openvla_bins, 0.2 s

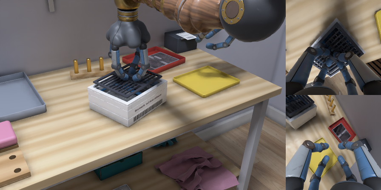R 222 -211 1107, -56 47 68, 61 -32 73, 50, tips 0 -34 179, 35 0 179, 0 35 179, -34 0 179. L -46 -69 983, -1 85 53, 63 -41 66, 8, tips 0 12 178, 29 0 178, 0 -15 178, -29 -1 178. Base. Camera 544, 0 -87 -49

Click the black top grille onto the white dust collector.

128 128 128 128 128 128 65 128 128 128 128 128 128 128 128 128 128 128 128 128 133 131 133 127 129 0 128 128 128 128 128 128 128 128 128 128 129 128 128 128 128
